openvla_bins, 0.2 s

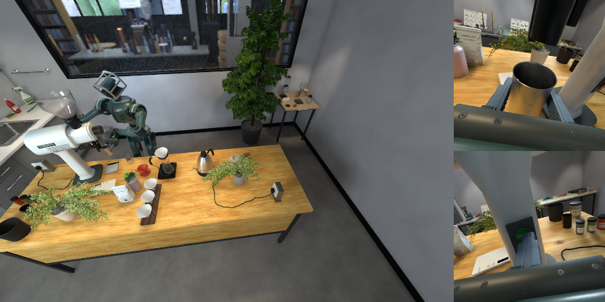R -1337 18 1456, 6 76 -65, -100 4 -5, 0. L -1088 -9 1514, -11 85 -51, -99 -7 9, 57. Base. Camera 1274, 0 -71 -70

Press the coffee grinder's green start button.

128 128 128 128 128 128 0 126 141 112 128 128 127 110 128 128 128
